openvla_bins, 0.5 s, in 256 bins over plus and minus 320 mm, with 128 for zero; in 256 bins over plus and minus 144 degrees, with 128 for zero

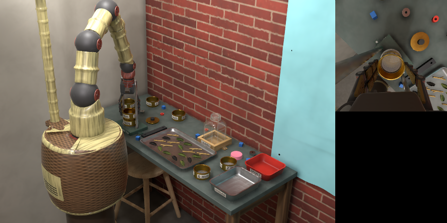R -213 -1 2645, 0 89 45, 100 -2 2, 79. Base. Camera 2046, 0 -89 -45

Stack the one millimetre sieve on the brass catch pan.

128 130 129 128 128 128 132 128 128 128
